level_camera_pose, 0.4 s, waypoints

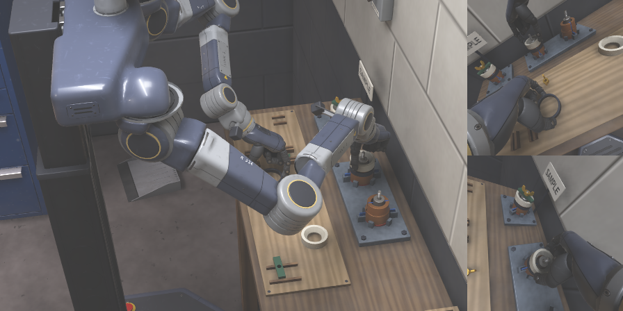R 254 1225 1428, -4 100 1, 56 1 83, 36, tips 15 12 124, 15 81 125, 6 45 63, -10 42 56, -22 41 51. L 35 1284 1444, 2 98 -19, -99 0 -11, 35, tips 15 -11 124, 15 -80 125, 7 -44 65, -10 -41 58, -21 -40 53. Base. Camera 1299, -3 64 76, 100 5 0
R563806607496600501556501583036t500500500i500500500m500500500r500500500l500500500 L509821611502598481401500489035t500500500i500500500m500500500r500500500l500500500 B500500500

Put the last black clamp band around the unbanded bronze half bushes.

R563806607496600501556501583039t500497500i500502500m500499500r501499501l501499501 L509821611502598481401500489021t501483498i501516498m500498497r499498498l500498498
